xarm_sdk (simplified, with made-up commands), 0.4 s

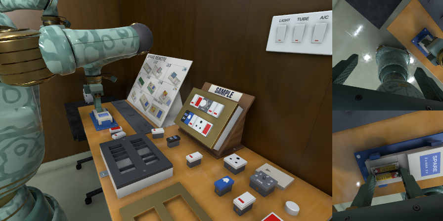R 421 -33 46, -1 0 -100, -50 -87 0, 50. L 400 153 278, 0 0 -100, 0 -100 0, 110. Base. Camera -83 -686 350, 80 46 -38, 50 -87 0
right.set_servo_cartesian([421.5, -32.6, 46.4, 179.8, 0.2, -29.9])
right.set_gripper_position(383)
left.set_servo_cartesian([400.2, 153.0, 277.7, -180.0, -0.1, 0.0])
left.set_gripper_position(850)
base.move(0.0, 0.0, 0.0)

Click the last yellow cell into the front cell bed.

right.set_servo_cartesian([422.2, -32.3, 54.2, 179.9, 0.2, -29.9])
left.set_servo_cartesian([400.1, 152.9, 277.9, -180.0, -0.1, 0.0])
base.move(0.0, -0.1, 0.0)
